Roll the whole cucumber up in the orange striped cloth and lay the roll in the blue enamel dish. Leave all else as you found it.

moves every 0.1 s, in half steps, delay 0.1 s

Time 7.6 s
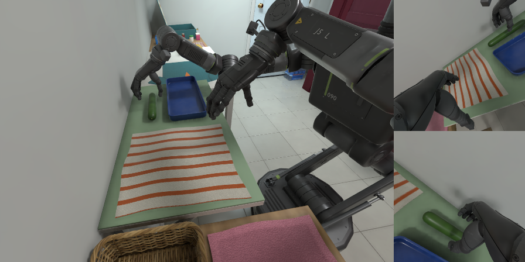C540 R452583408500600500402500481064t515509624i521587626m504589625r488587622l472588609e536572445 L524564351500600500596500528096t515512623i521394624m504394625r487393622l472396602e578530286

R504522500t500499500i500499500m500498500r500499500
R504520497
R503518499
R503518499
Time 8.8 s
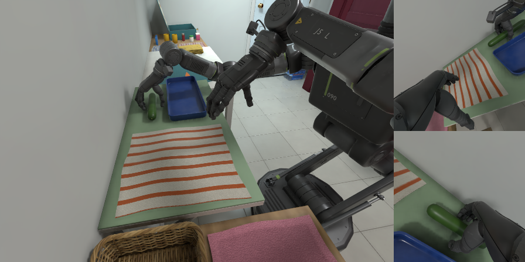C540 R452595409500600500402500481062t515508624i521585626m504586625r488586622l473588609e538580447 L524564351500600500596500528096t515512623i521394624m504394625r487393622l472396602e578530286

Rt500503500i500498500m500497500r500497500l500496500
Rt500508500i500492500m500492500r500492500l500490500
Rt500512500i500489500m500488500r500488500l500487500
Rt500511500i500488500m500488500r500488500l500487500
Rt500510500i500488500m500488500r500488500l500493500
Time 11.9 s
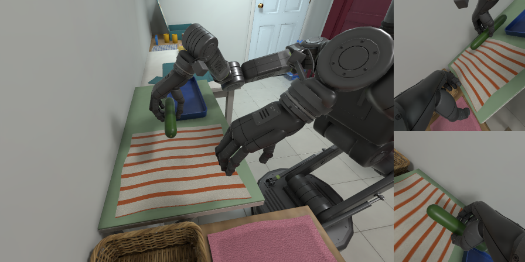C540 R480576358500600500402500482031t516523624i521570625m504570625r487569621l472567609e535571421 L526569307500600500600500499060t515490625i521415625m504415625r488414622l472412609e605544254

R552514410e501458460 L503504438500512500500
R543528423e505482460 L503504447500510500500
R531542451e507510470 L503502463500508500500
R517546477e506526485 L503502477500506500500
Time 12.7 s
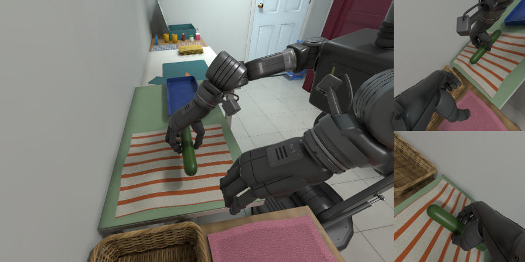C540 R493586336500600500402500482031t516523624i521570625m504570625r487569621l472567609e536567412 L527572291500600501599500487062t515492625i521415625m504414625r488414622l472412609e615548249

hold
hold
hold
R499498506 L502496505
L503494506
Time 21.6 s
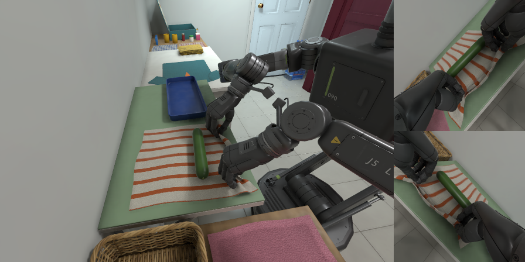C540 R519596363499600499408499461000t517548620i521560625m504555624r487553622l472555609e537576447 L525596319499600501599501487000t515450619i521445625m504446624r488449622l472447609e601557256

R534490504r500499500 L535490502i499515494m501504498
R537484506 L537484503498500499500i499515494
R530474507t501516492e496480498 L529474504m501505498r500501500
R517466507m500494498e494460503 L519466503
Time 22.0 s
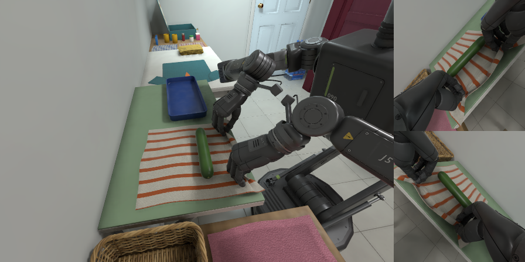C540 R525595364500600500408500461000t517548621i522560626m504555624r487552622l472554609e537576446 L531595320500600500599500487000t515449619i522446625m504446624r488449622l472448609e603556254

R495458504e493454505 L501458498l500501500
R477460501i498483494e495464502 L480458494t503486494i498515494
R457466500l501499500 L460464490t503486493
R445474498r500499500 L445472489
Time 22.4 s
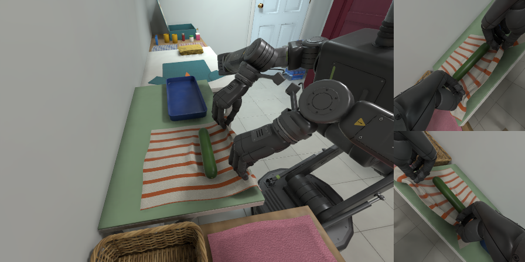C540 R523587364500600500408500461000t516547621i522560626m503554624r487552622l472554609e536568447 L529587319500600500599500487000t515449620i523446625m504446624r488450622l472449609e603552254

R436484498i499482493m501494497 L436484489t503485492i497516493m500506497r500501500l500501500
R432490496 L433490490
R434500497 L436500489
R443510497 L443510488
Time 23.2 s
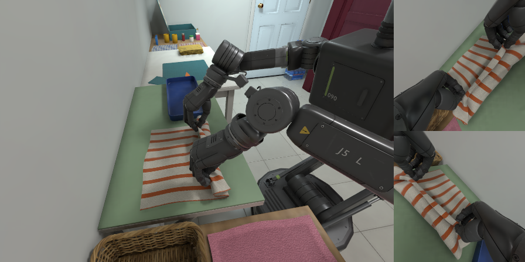C540 R500588362500600500408500461000t517547621i523559626m504554624r487551622l473553609e535567445 L506588315500600500599500487000t514449620i522446626m504447624r488451622l472450609e592552263

R479526500 L480528494
L491514500
R500504500
hold
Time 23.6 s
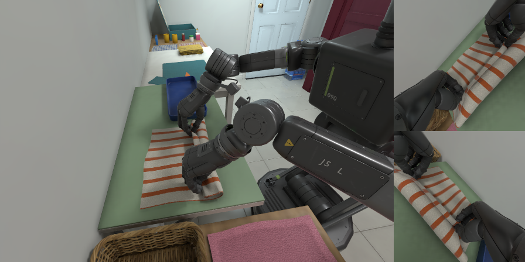C540 R496592362500600500408500461000t517547621i523559626m504554624r487551622l473553609e535569445 L502592314500600500599500487000t514449620i522446626m504448624r488451622l472450609e590555264

hold
R500500500i497484493 L500498500t504486493i498515493
R498500499t500508496i497489496m501499499r500504500l499504500 L496498500t503495497i499509496m500500499r499496500l499495501
R496500500t499492501i498500498m500507500r500511500l500507500 L493498501t502511503i500495500m500492501r499486501l499489501
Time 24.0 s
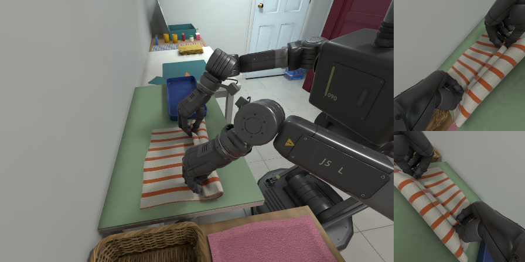C540 R496592362500600500408500461000t516547621i522559626m504554624r487551622l473553609e535569445 L502592314500600500599500487000t514449620i521446626m504448624r488451622l472450609e590555264

R494500499t499480504i499507500m500513501r500516501l500513500 L493498501t501523505i500487501m500491501r500484500l500483500
R494498499t499478504i500509500m500513501r500512500l500509500e498492499 L496498500t500524505i500487500m500490501r501489500l500488500
R496494500t499479503m500508501r500507500l500508500 L496494500i499491500m500491501r501492499l501493499
R497474501t500486501i500503500m500502500l500505500 L497474501t500509501l501496499
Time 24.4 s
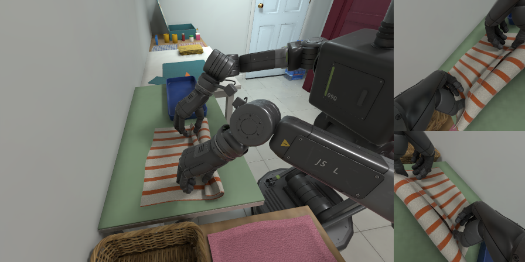C540 R494593361500600500408500461022t515530624i521566625m504567625r487566622l472565609e535569444 L501592314500600500599500487019t515470624i522434626m504438625r488436622l472433610e589555265

R497452501 L499450502t500503500
R497434501t500501500 L501434503l500498500
R498430508t500502500i500503500m500504500r500504500l500504500 L503432506499498502500i500499500m500499500r500499500l500498500e495464509
R495436531t500497500i500509500m500509500r500509500l500510500 L518444525501494507500t500506500i500494500m500493500r500494500l500493500
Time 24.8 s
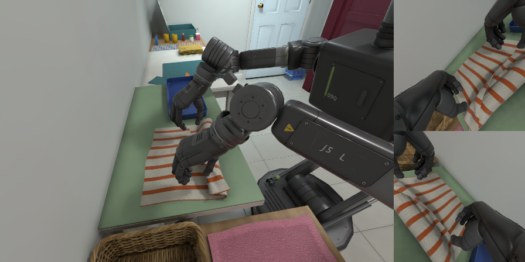C540 R493583361500600500408500461031t515521625i521568625m504567625r487568622l472570609e534565443 L500583314500600500599500487027t515474624i521432626m504433625r488432621l472430609e588551266

R494448558t500489500i500514500m500514500r500514500l500515500 L536464544501488512500t500512500i500488500m500488500r500488500l500488500
R494466585t500485500i500517500m500516500r500516500l500517499 L549488557501484516500t500516500i500484500m500484500r500487500l500484500
R495478599t500485500i500515500m500515500r500514500 L553500562500484518500m500488500r500488500l500489500
R495488608i500509500r500509499 L556510566500484518500t500507500
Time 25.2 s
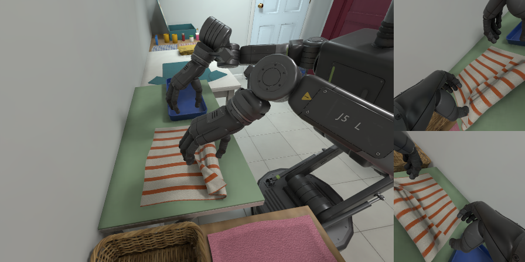C540 R492574374500600500408500461059t515510625i521584626m504584625r487585622l472588609e535560449 L507577323491600500599509496054t515487625i521418626m504418625r488419621l472415609e589547266

R495488604l501501500 L556510566501484516500l500498500
R496490581l501501500e526496561 L556510566501484516500e481498519
R497492557l500502500 L553510562501484516500e477496526
R499494529 L546510554501486514500e474496532
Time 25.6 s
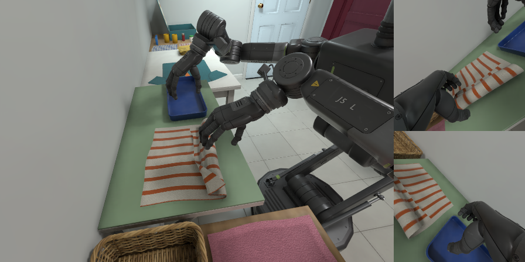C540 R490572393500600500408500461073t515503625i521590626m504591625r487591621l473591608e541561465 L517579336479598498597521507062t515492625i521415626m504414625r488414622l472411609e588548267

R502496510 L538508540501490512500e477502526
L523504521499494506500
L510500507
hold
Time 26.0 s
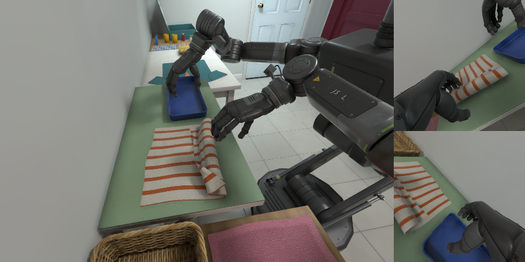C540 R490572395500600500408500461073t515502625i521590626m504591625r487591621l473591609e542560468 L523581343472596496595528513062t515492625i521415626m504414625r488414621l472411609e583548272

hold
hold
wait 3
R504498497 L504500497
hold
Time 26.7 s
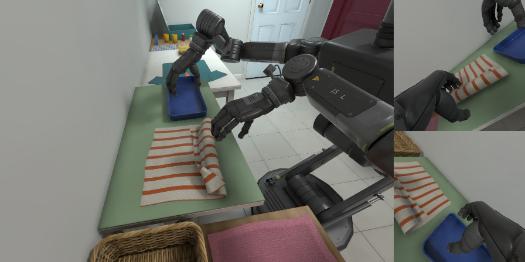C540 R490572395500600500408500461073t515502625i521590626m504591625r487591621l473591609e542560468 L523581343473596496595528513062t515492625i521415626m504414625r488414621l472411609e583547273

hold
hold
Lt505498500i500496499m500499500
Lt531481499i501482497m500488501r499495500
Lt552457486i503466490m500472501r499484499l498493498
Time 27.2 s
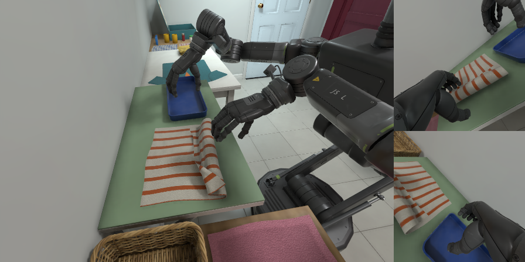C540 R490572395500600500408500461073t515502625i521590626m504591625r487591621l473591609e542560468 L523581343473596496595528513062t518491625i521412625m504414625r488414622l472411609e583548272

Lt549436468i505456481m500451490r497462492l493481491
Lt519428455i505462476m501452481r496455484l491475484
Lt491443461i503478483m501464478r497465482l491477482
Lt483468479i501490490r498484488l493481482
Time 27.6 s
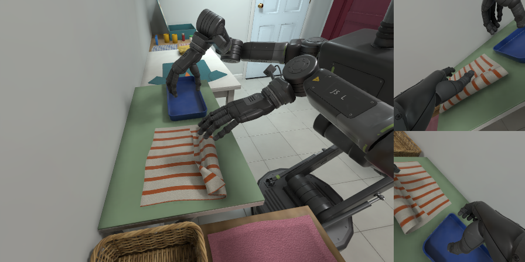C540 R490572395500600500408500461073t515502625i521590626m504591625r487591621l473591609e542560468 L523581343473596496595528513041t574418588i526364604m504360614r484370611l465392600e583548272

Lt488487492i500495495m500491492r499490491l496490489
Lt493496499r499494494
L506512501500500504500i500499499r499495495l499496496
L513538505500500513500l500497497
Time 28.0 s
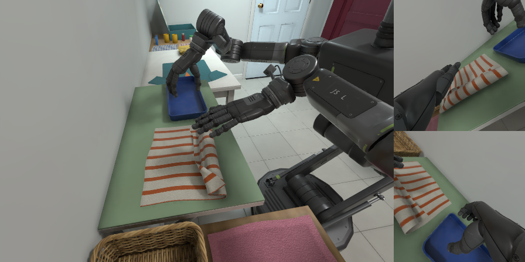C540 R490572395500600500408500461073t515502625i521590626m504591625r487591621l473591609e542560468 L523581343472596496595528513030t558397574i527356597m505346602r483357599l460380589e583548272

L519566508497500523500r500499499l500498497
L523582512496500529500l500498497e495560506
L522580514498500526500t501500500l500499498e494558511
L516562508499500515500l500498498e496546507
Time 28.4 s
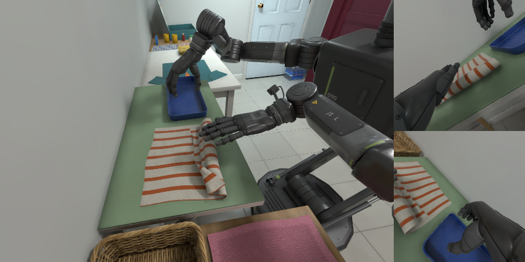C540 R490572395500600500408500461073t515502625i521590626m504591625r487591621l473591609e542560468 L525595345458590494590543512030t556396575i527357597m505346602r482355597l460379587e583556273

L507548504499500506500t501500500e498534504
L503540499e501526503
L503528499l499498498e502518501
L503514499e500508500
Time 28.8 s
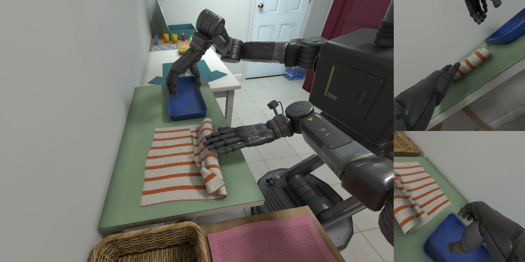C540 R490572395500600500408500461073t515502625i521590626m504591625r487591621l473591609e542560468 L527605346453588493587547512030t557397574i527357597m505346602r482355597l460377585e582564274

hold
Lt499499500
hold
L498500499m500501499
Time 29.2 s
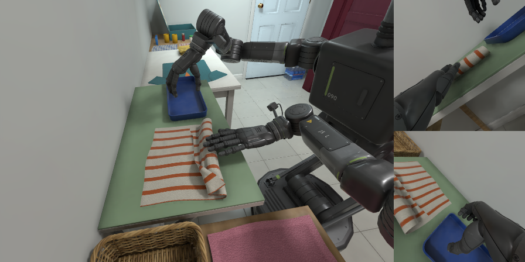C540 R490572395500600500408500461073t515502625i521590626m504591625r487591621l473591609e542560468 L527605346453588493587548512031t557396574i526356596m504346602r482354596l460377585e582565274

L484500496t496499500i500502502r500502502
L464500495t497499500
L452502493t501500500i501502502m500499500
L444502491m500501502
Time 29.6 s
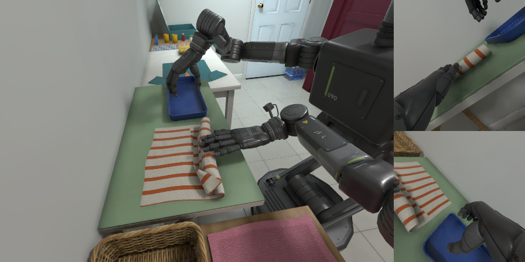C540 R490572395500600500408500461073t515502625i521590626m504591625r487591621l473591609e542560468 L522606346453588493587547512029t554395574i527356596m504347601r482355597l460377585e582565274

L444500491m500500501
L444500491t501500500
L444500491i499499500r500499499
L442502490l500500499
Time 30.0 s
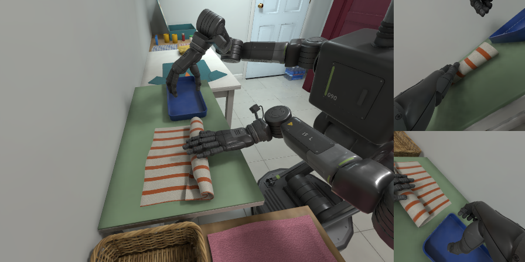C540 R490572395500600500408500461073t515502625i521590626m504591625r487591621l473591609e542560468 L510606344453588493587547512028t557395572i527357598m504346602r482356598l460376584e581565275

L442504490t498501503
L443504488
R501498498 L445506489l499499498
L445504489t497501504l499499498
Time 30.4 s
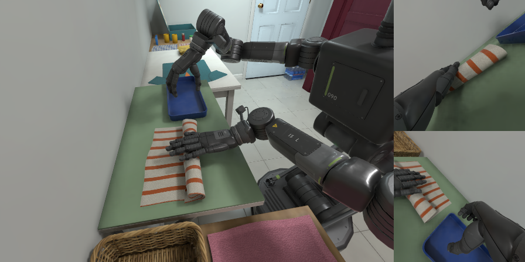C540 R490572395500600500408500461073t515502625i521590626m504591625r487591621l473591609e542560468 L498605343453588494587548512029t557395572i526356597m504346602r482355597l461378586e580565278

L443504488
L443506488t497502504l500498498
L443504488t499502504
L445504489t499501503
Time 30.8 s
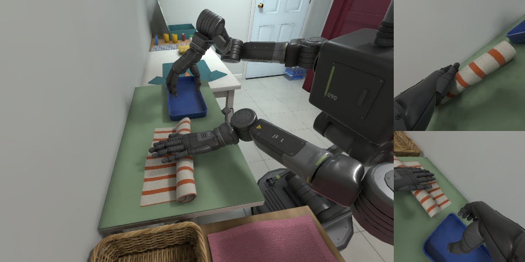C540 R490572395500600500408500461073t515502625i521590626m504591625r487591621l473591609e542560468 L486605341453588494587547512029t554396575i526356597m504346602r482355597l460378586e577565281

L445504489l500499498
L443504488
L441506487t498499499
L443506488t501500499l500499499
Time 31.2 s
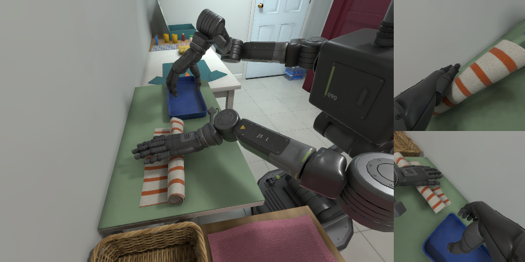C540 R490572395500600500408500461073t515502625i521590626m504591625r487591621l473591609e542560468 L475604340454589494588547512031t555397577i526356597m504346602r482355597l461378586e574565287

L451502490t500500499
L462504491t501500499
L479500493t500499499l499499498
Lt500499499
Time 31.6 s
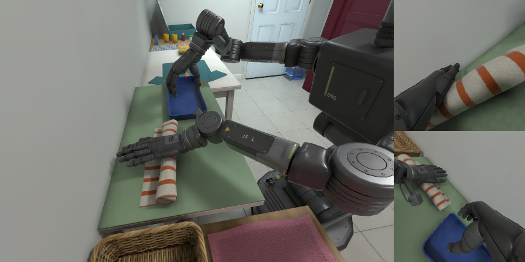C540 R490572395500600500408500461073t515502625i521590626m504591625r487591621l473591609e542560468 L465604338454589494588546512030t555397575i526356597m504346602r482355597l460377585e571566293

Lt500499499
Ll500499499
hold
Lt501501500l500498498
Ll500498498
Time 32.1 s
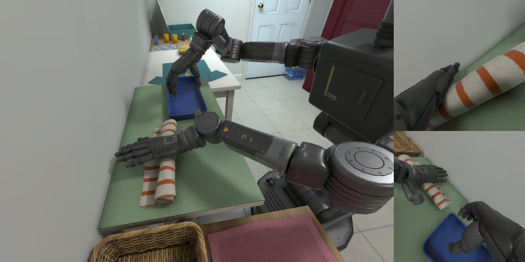C540 R490572395500600500408500461073t515502625i521590626m504591625r487591621l473591609e542560468 L465604338454589494588546512029t556396574i526356597m504346602r482355597l460377586e571566294

Lt500500499
L503502499t500500499
Lt499500500
Lt500500501l500501500
L507490499t500500501
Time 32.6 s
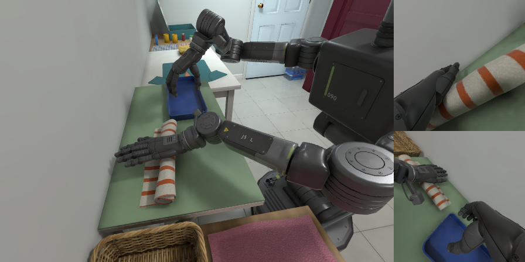C540 R490572395500600500408500461073t515502625i521590626m504591625r487591621l473591609e542560468 L465604338454589494588546512029t556396573i526356597m504346602r482355597l460376584e571566294

L513470500l500501501
L537458503e509478473
L572468509e519482456
L601486510e527494444
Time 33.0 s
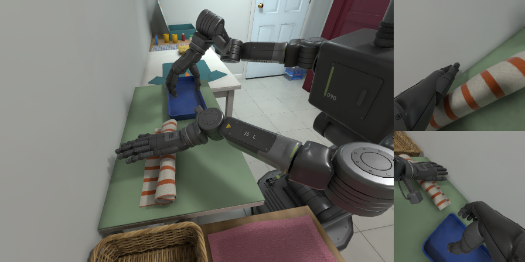C540 R490572395500600500408500461073t515502625i521590626m504591625r487591621l473591609e542560468 L467600338454588493588547512029t556396574i526356597m504346602r482355597l460377585e572563291

L613494512e528502447
L602502513e524506458
L583512510e518510471
L555524506e511516483
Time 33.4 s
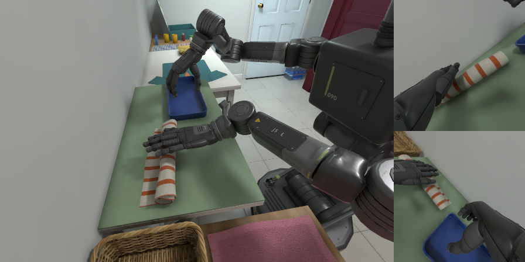C540 R490572395500600500408500461073t515502625i521590626m504591625r487591621l473591609e542560468 L487598341453588494587548512029t556396574i526356597m504346602r482355597l460377585e577563281

L530534502e507520495
L511528501
L503514499
hold
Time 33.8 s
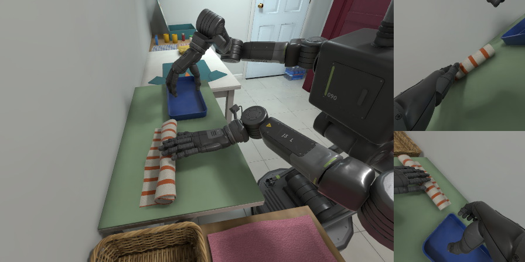C540 R490572395500600500408500461073t515502625i521590626m504591625r487591621l473591609e542560468 L495604342453588493587547512029t556396574i526356597m504346602r482355597l460377585e579566279

hold
L501498498i501500499
L484500496i501500499
L463502494i501500499r500501501
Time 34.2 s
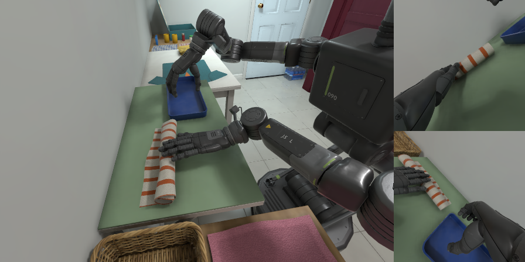C540 R490572395500600500408500461073t515502625i521590626m504591625r487591621l473591609e542560468 L495605342453588493587547512030t556396574i526356597m504346602r482355597l460377585e579567279

L449502494i500500499
L446502492i500500498
L444502491i500500498
L444502491i500500497
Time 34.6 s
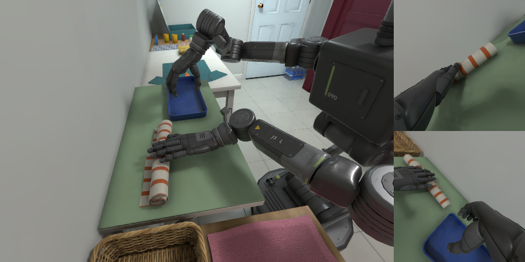C540 R490572395500600500408500461073t515502625i521590626m504591625r487591621l473591609e542560468 L485605341453588493587547512029t556396574i527357598m504346602r482356598l460377585e577567283

L442500490i500499496
L443500488i500498496
L442502490i499500500
L445504489t499501502i500500502
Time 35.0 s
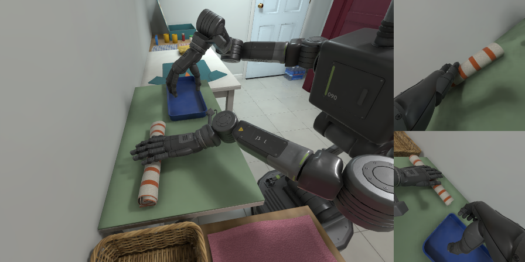C540 R490572395500600500408500461073t515502625i521590626m504591625r487591621l473591609e542560468 L475605339453588494587547512029t556395573i527357596m504346602r482356598l460377585e574567288

L449504489i500502503
L455504490t498501503i500500501
L472506492t498501504
hold
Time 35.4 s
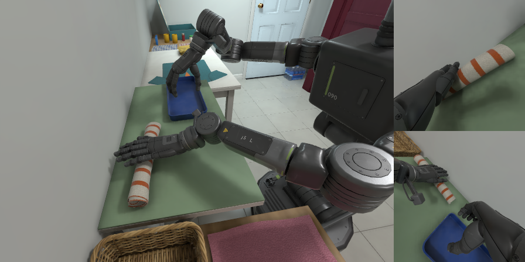C540 R490572395500600500408500461073t515502625i521590626m504591625r487591621l473591609e542560468 L463604338453588494587547512029t557396572i527357597m504346602r482356598l460377585e571567296

Lt498501504
hold
Lt500502503
Lt499501502
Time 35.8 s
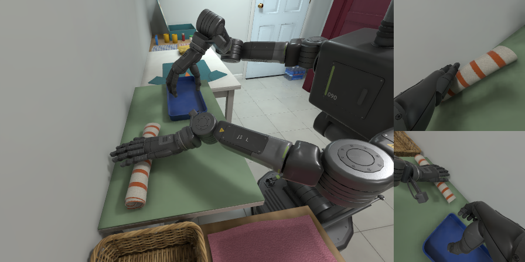C540 R490572395500600500408500461073t515502625i521590626m504591625r487591621l473591609e542560468 L461604338453588494587547512030t556396575i527356597m504346602r482356598l460377585e570567297

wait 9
Lt500501502
hold
hold
L503506495
Lt500501502
hold
L505494496t500501502
L509472496t498501502
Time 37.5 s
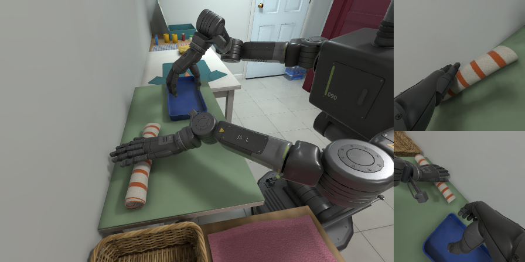C540 R490572395500600500408500461073t515502625i521590626m504591625r487591621l473591609e542560468 L461604338453588494587547512030t557397574i527356597m504346602r482356598l460377585e570567297

L519448490
L531426480500502500500t499499499e512458456
L547428462501504498500
L560446441501506494500
